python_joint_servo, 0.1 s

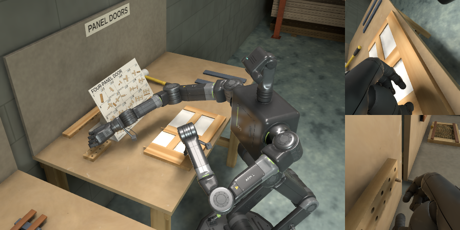R joints 73 40 -72 74 28 -42 -13, 726 -316 53, 57 -58 -58, 71 71 0, 11, tips 17 28 106, 17 66 107, 7 43 74, -10 40 66, -21 39 59. L joints 65 12 -61 110 87 -83 -51, 312 -95 66, 19 -19 -96, 71 71 0, 14, tips 15 -26 124, 15 -68 125, 6 -43 74, -10 -40 66, -22 -39 60. Torso joints 271. Base. Camera 774 1025 1100, -27 -78 -57, -95 32 1
right.servo_j([1.273, 0.703, -1.248, 1.287, 0.483, -0.741, -0.221])
right.gripper.move(0.011)
right.move_thumb(0.017, 0.028, 0.106)
right.move_index(0.017, 0.066, 0.107)
right.move_middle(0.007, 0.043, 0.074)
right.move_ring(-0.010, 0.040, 0.066)
right.move_little(-0.021, 0.039, 0.059)
left.servo_j([1.129, 0.211, -1.070, 1.921, 1.520, -1.447, -0.895])
left.gripper.move(0.014)
left.move_thumb(0.015, -0.026, 0.124)
left.move_index(0.015, -0.068, 0.125)
left.move_middle(0.006, -0.043, 0.074)
left.move_ring(-0.010, -0.040, 0.066)
left.move_little(-0.022, -0.039, 0.060)
torso.move(0.271)
base.move(0.000, 0.000, 0.000)

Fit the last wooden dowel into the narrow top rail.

right.servo_j([1.272, 0.706, -1.247, 1.291, 0.482, -0.742, -0.220])
right.move_index(0.017, 0.065, 0.107)
right.move_little(-0.021, 0.039, 0.060)
left.move_thumb(0.014, -0.026, 0.124)
left.move_little(-0.021, -0.039, 0.060)
